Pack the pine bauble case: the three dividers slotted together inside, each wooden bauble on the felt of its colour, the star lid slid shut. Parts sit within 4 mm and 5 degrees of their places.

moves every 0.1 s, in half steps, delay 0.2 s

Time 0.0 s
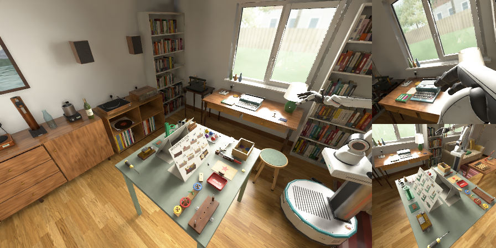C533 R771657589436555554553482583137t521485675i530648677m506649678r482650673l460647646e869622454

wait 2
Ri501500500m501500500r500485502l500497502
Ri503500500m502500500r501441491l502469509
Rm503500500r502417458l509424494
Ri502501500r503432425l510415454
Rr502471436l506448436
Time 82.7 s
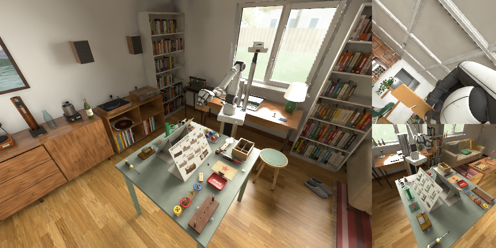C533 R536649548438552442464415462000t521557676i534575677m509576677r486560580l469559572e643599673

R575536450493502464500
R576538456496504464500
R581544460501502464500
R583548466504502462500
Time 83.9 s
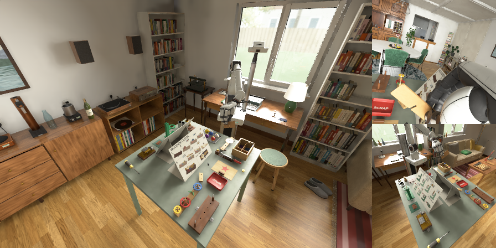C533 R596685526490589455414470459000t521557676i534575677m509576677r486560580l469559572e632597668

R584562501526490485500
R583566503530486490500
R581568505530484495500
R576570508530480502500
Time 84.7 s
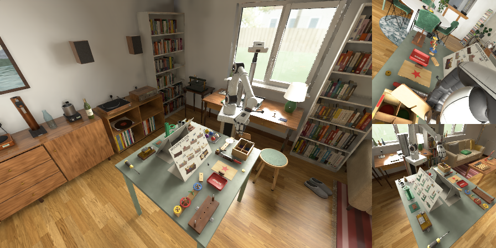C533 R629713530496600493424492435000t521557676i534575677m509576677r486560580l469559572e635598646

R524548508517484515500
R512536504513488513500
R504528502509492511500
R501518502504494507500
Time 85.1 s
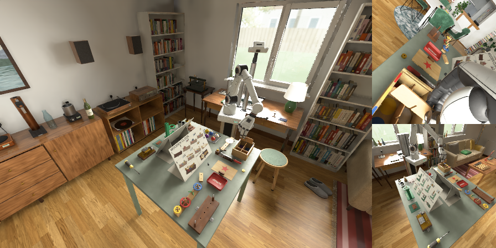C533 R635724532484598506434494425000t521557676i534575677m509576677r486560580l469559572e639601635

hold
hold
hold
hold
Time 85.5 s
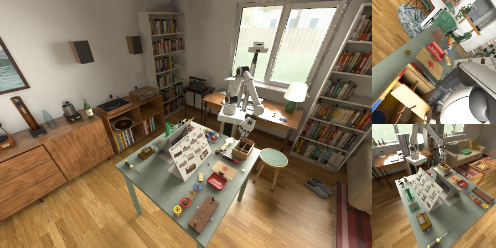C533 R635727532481598508436494423000t521557676i534575677m509576677r486560580l469559572e640601633

hold
R495498503
hold
hold
hold
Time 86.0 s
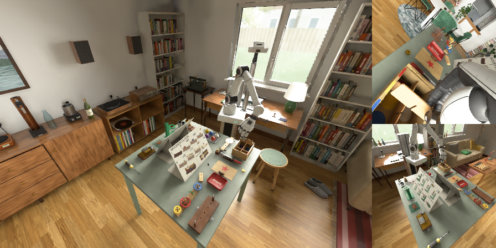C533 R635727532481598508436494423000t521557676i534575677m509576677r486560580l469559572e640601633

R500504504497500499500
R500510504496500498500
R500510504494500499500
R499510503494500499500
R501512502
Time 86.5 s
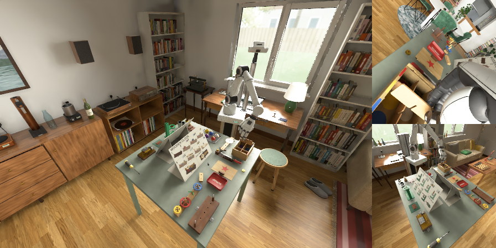C533 R635728532482598506436493424000t521557676i534575677m509576677r486560580l469559572e640601633

R499516503
R498514504
R498510504
R497506502
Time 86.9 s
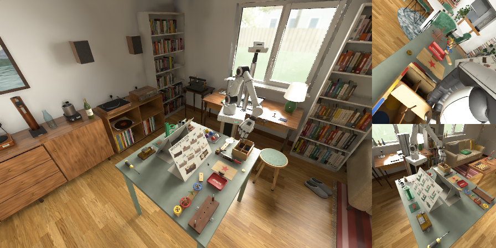C533 R636732532482598504436492424000t521557676i534575677m509576677r486560580l469559572e641602631

R495502503
R494500506
R494500506
R495500503501502502500
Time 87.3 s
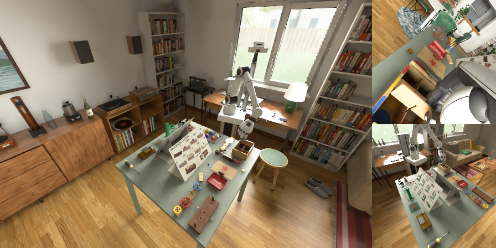C533 R635733533482598504436492424000t521557676i534575677m509576677r486560580l469559572e641602631

R497502502
R501504502501500502500
R501506502502498503500
R500508500
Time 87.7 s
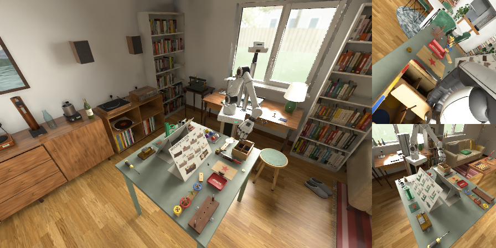C533 R635734533481598505435491424000t521557676i534575677m509576678r486560580l469559572e641602630

R498508501
R498506501t501522492i498491497m499488494r499501499
R499508503
R501510502
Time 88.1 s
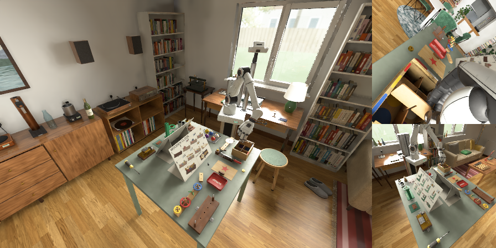C533 R635735533480598506436491424000t521557676i534575677m509576678r486560580l469559572e642603628

R498512501
R498512501
R499512503
R499512503
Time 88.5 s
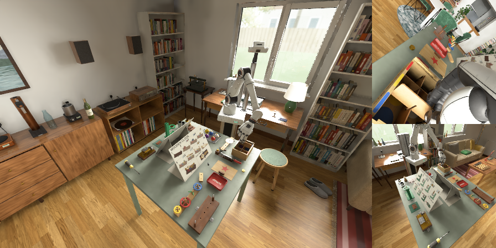C533 R635738533479598506436491424000t521557676i534575678m510576678r485561579l469559572e643604626

R498512501
R498512501
R499514503
R499516503
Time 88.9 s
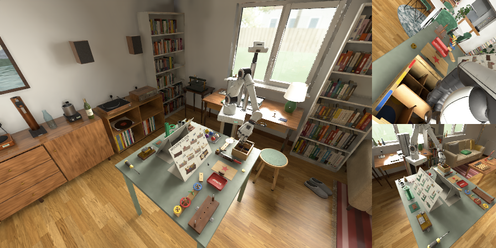C533 R635741532480598506436491424000t521557676i534575678m510576678r485561579l469559572e643605624

R499518503
R498518501
R498518501
R498516501
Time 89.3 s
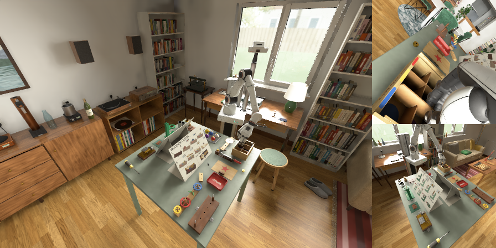C533 R635745533480598506436491424000t521557676i534575678m510576678r485561579l469559572e644606621

R499514503
R499508503
R499504503t501516494i498493497m498491496
Rt500506498i499498499m499497498
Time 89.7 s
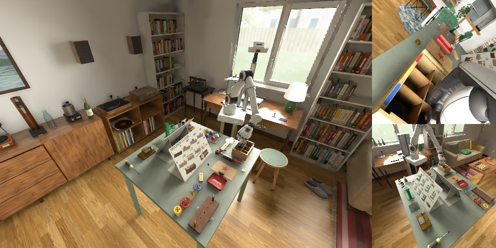C533 R635749532480598506436491424000t521557676i534575678m510576678r485561579l469559572e645608619

R497502502t500499500i500501500m500501500
Rt500499500i500501500m501501500
Rt500498500i500502500m501502500
Rt500498500i500502500m500502500
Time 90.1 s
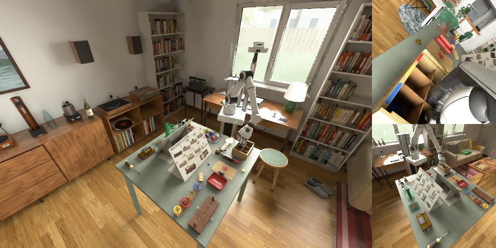C533 R635749532480598506436491424000t521555676i534577678m510577678r485561579l469559572e645608619

Rt500495500i500506500m500506500r500499502l500499502
Ri500505500m499505500
Rm499503500r500497508l501497507
Rr500498506l501498504
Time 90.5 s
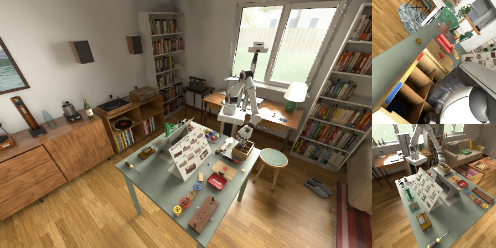C533 R635749532480598506436491424009t521552676i534581678m510582678r486560581l468559573e645608619

Rl501498508
Rr500500503
Rr500500503l501499505
Rr500500503
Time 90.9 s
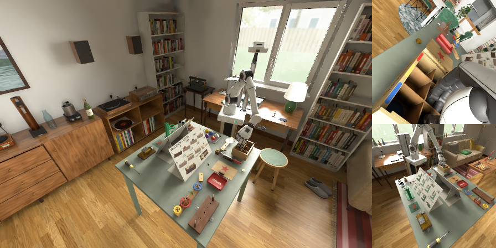C533 R635749532480598506436491424012t521550676i534583678m509583678r486558587l469556581e645608619

Rr500500503l501500502
Rr500500503
Rr500500503
hold
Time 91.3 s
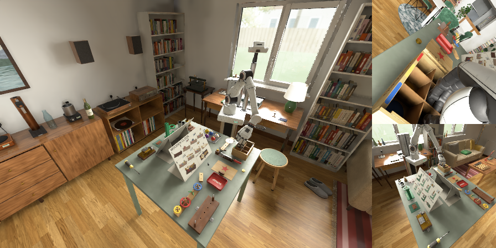C533 R635749532480598506436491424012t521550676i534583678m509583678r486558592l470555585e645608619

hold
R499488503
R499478503
R499464503
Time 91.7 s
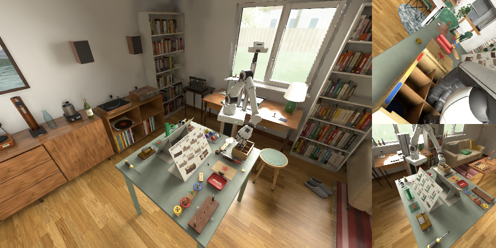C533 R635749533480598506436491424012t521550676i534583678m509583678r486558594l470555585e645607619

R498454501
R500446500
R498442501
R498448501
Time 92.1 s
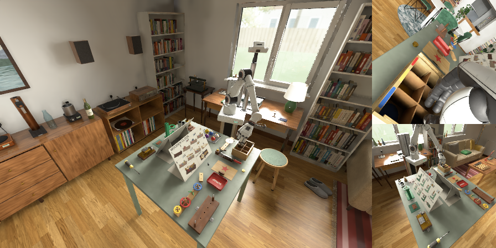C533 R635739533480598506436491424012t521550676i534583678m509583678r486558594l470555585e643604626

R498460501
R498478501
hold
hold
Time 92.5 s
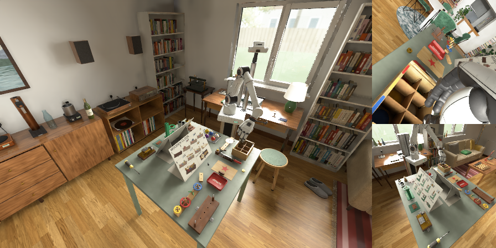C533 R635731532480598506436491424012t521550676i534583678m509583678r486558594l470555585e641602631

hold
R499498503t500493502i500510503m499496497
Rt500474504i499531505m498482479
Rt500452503i494548502m499476453
Rt500447497i489550495m501485440
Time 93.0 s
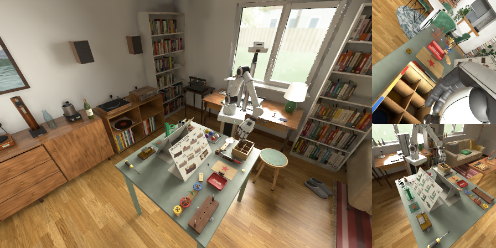C533 R635731532480598506436491424019t521545677i534590680m508580675r486558594l470555585e641602631

Rt501462494i491533493m502499455
Ri494515495m501503478
hold
Rm500500498
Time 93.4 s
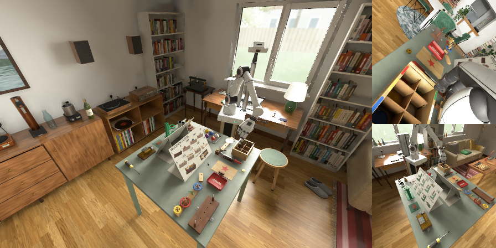C533 R635731533480598506436491424097t522487676i523647676m509562607r486558594l470555585e641602631

hold
hold
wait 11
R484492498499496498500t500509502i500490502
R468484495495490496500t500515502i500484502
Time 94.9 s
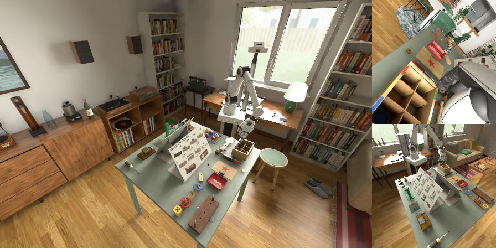C533 R635731533480598506436491424099t522485675i522648676m509562605r486558594l470555585e641602631

R456484495491486494500t500517501i500483501
R455488496490482495500t499512500i499487500
R457492497487480494500t499511500i499487500
R458492498485478495500t500512500i500486500
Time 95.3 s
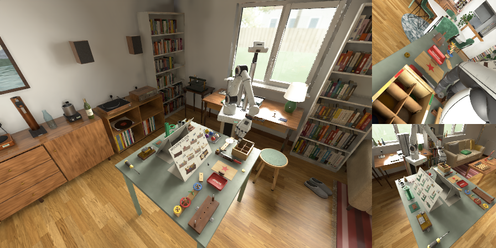C533 R627728530482598499444490418071t522503677i522628678m509562605r486558594l470555585e636600637

R463494502485480495500t500512500i500487500
R466494503486480497500t500510500i500488500
R471494502487482499500t500510500i500488500
R473496503489484498500t500510500i500488500
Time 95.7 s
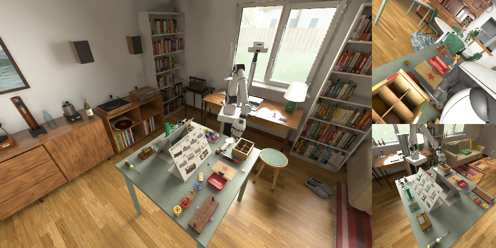C533 R619727529486598487457482411048t521517677i521611678m509562605r486558594l470555585e633598644

R478498502492486498500t500510500i500488500
R481498503493486500500t500510500i500489500
R481498503492488503500t500511500i500488500
R481498503494488502500t500511500i501488500
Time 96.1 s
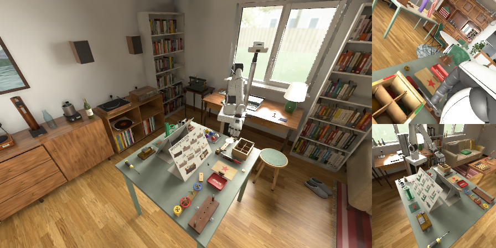C533 R614727529489597479469477408026t521531677i521595678m509562605r486558594l470555585e631598646

R481496503494486502500t500511500i500495500
R481498503494486502500t500511500i500496500
R481498503495486503500t500502499i500496499m500500499r500500499l500500499
R478498502495486503500t500501499i501494499m500500496r500500496l500501497
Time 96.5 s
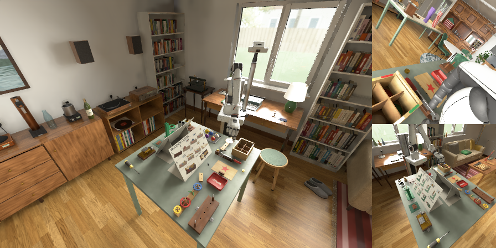C533 R610726529490596474478472407009t521544677i522586678m509562605r486558594l470555585e630598647

R476498504495484503500t500503500i500499500m500500501r500499500l501500500
R474500505496480505500t500504500i500499500m499500500r500499500l501500500
R473498506495476508500m500500498r500500498l501500498
R468498506497474509500i500502500m500500501r500500501l500500501
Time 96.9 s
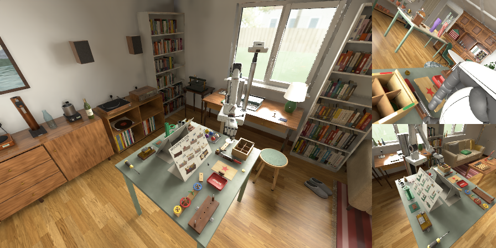C533 R605726529490595470490469405004t522547676i523582678m509562605r486557593l470555584e628598646

R464498507499472510500t500501500m500500502
R460498509500468512500
R455498512503464515500
R453500516505460516500
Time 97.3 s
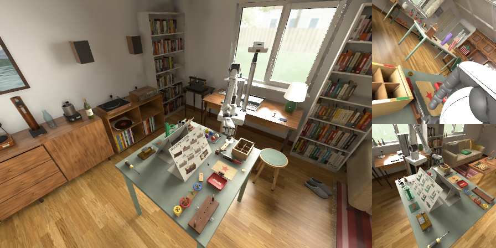C533 R597726530489593466514468406003t522548676i523584678m509562605r486557593l470555585e624599644

R449502521506456517500
R447502525506454520500
R448502531507454519500
R449502535510452520500
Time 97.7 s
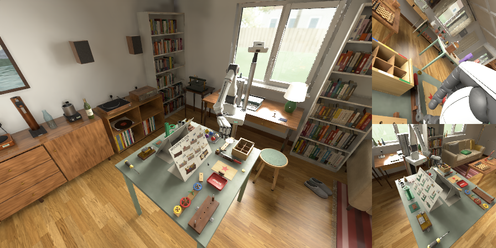C533 R585726535487593466552477418003t522549676i523584678m509562605r486557594l470555585e618600641

R452504540511452517500
R454506546510452515500
R456508554509452513500
R463508557507454510500
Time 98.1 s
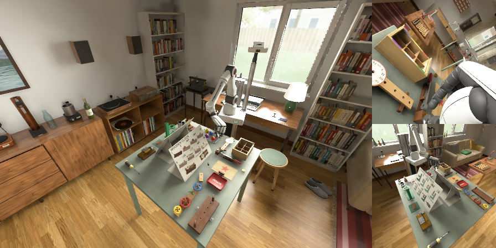C533 R576727544487593467577489437003t522549676i523584678m509562605r486557594l470555585e610602638

R471510559503458508500
R479512559499464506500
R486512556496468505500
R492514550497474502500
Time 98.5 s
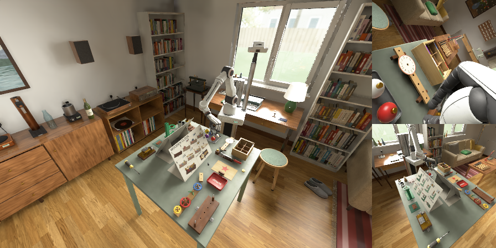C533 R569730557491593465593495464003t522549676i523584678m509562605r486557594l470555585e604604637

R497516540497482502500
R502516525499490503500
R503510512499494503500
hold
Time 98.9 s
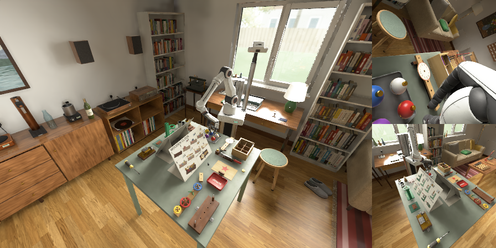C533 R568733566495592461597496478003t522549676i523584678m509562605r486557594l470555585e601605637

hold
R502498499
hold
hold
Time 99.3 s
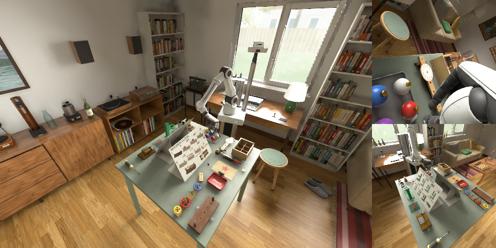C533 R568734566495592461598497479003t522549676i523584678m509562605r486557594l470555585e601605637

hold
R503498501
hold
R503500501
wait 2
R511514498
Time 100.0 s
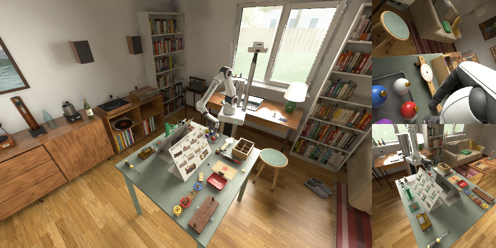C533 R568734566495592461598497479003t522549676i523584678m509562605r486557594l470555585e601605637

R518530495
R517538496
R509534499500500500500
R506530501
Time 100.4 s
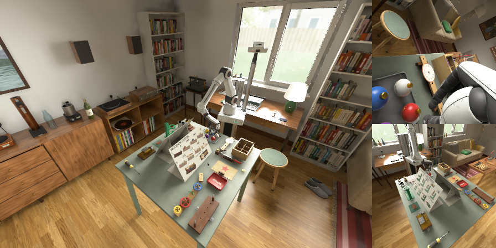C533 R571740565495592461598497479003t522549676i523584678m509562605r486557594l470555585e599607635

R503524501
R503518501
R501514502
R501508502
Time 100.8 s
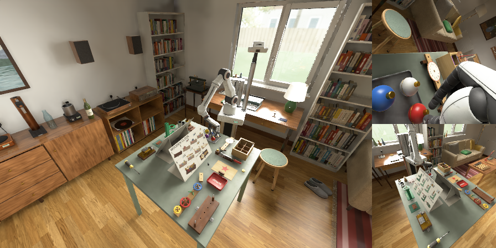C533 R571745564495592461598496479003t522549676i523584678m509562605r486557594l470555585e596609633

hold
hold
Rt500502500i500499500
Rt500504500i500497500
hold
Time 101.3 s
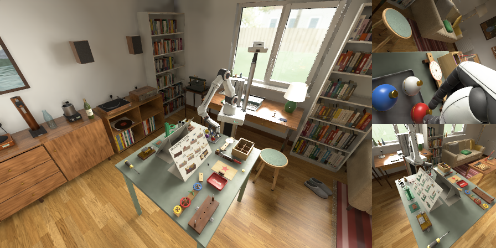C533 R571746564495592461598496479003t522549676i523584678m509562605r486557594l470555585e596609632

Rt500504500i500497500
Rt500501499i500499499m500500499l500500499
Rt500502499i500498499m500500496r500501497l501501497
Rt500504499i500496499m500499495r500500496l501500496
Rm500500495r500500496l501501496
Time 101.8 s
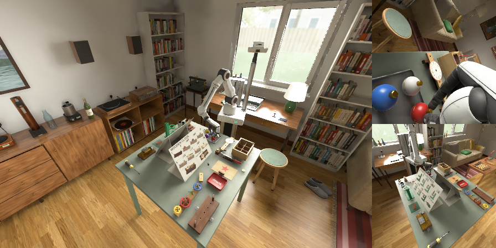C533 R571746564495592461598497479000t522551676i523582678m509562604r486557593l470556584e596609632

Rm500500496r500501496l500501497
Rm500500497l500501497
Rm500500498r500501498
R501498502
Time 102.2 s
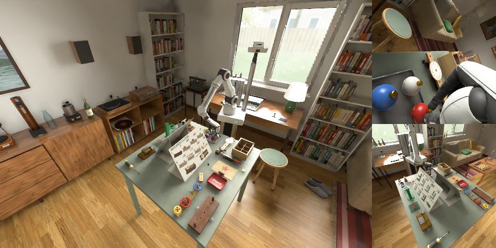C533 R571746564495592461598496479000t521551677i523581678m509562599r486558588l470557579e596609632

R501488502
R501476502
R503466498
R508462495
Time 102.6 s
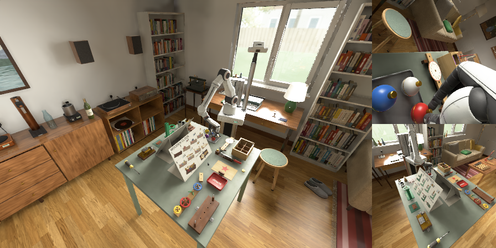C533 R572743565495592461598497479000t521551677i523581678m509562598r486558587l470557578e597608633

R519462485500498500500
R531464475
R544464462499496498500
R555462453499494498500
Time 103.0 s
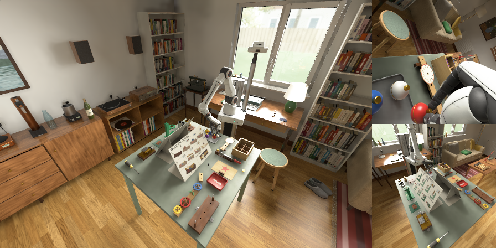C533 R575736561495592461598497480000t521551677i523581678m509562598r486558587l470557578e603605635

R564462444500492500500
R570464438499492498500
R572466435497492499500
R571470433497490499500
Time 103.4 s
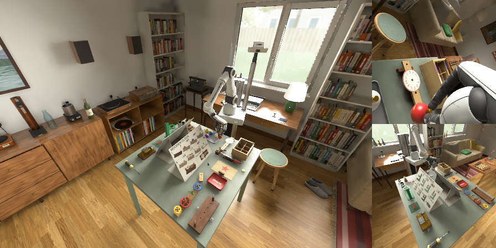C533 R589728549497592462599497485000t521551677i523581678m509562598r486558587l470557578e610603634

R573474432498490497500
R573476429498490497500
R572480430497490499500
R570482428497490499500
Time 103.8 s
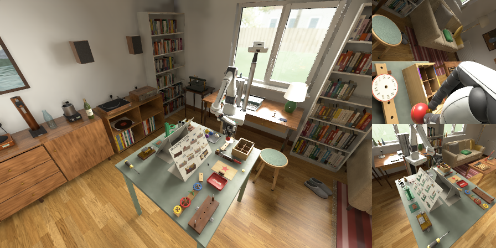C533 R605722534500592462600497492000t521551677i523581678m509562598r486558587l470557578e615604630

R570488428498490497500
R567494431498492497500
R559500436496494498500
R553502442496494498500
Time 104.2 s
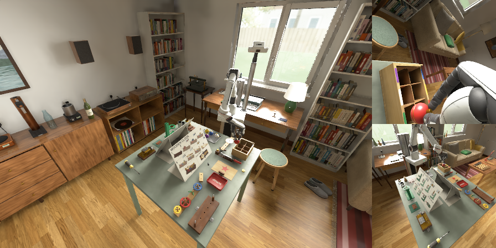C533 R621720518503593462600496499000t521551677i523581678m509562598r486558587l470557578e617607621

R543510456
R532516465497498499500
R519520478
R510520489
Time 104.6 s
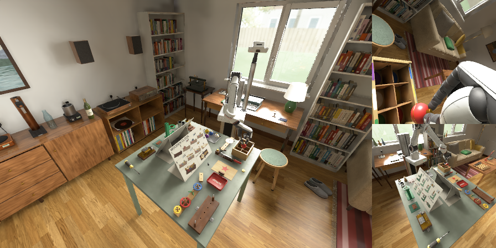C533 R631722507504592462600496502000t521551677i523581678m509562598r486558587l470557578e619611613

R503512498
hold
hold
hold
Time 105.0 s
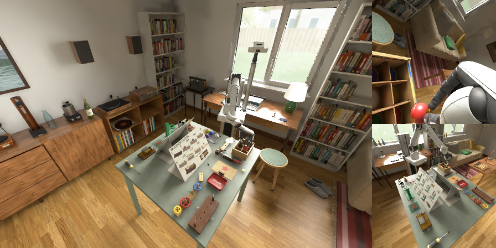C533 R633725505504592461600496502000t521551677i523581678m509562598r486558587l470557578e619612610

hold
hold
R498498504
hold
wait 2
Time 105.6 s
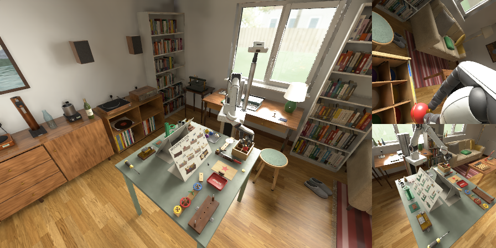C533 R632725505505592461600496502000t521551677i523581678m509562598r486558587l470557578e619612611

R499512503499498498500
R499528503
R498538501499498498500
R499540503
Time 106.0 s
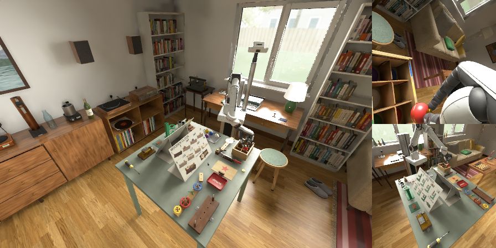C533 R632728505506592461600495503000t521551677i523581678m509562598r486558587l470557578e618614609

R500542504
R500542504
R499538503
R499530503
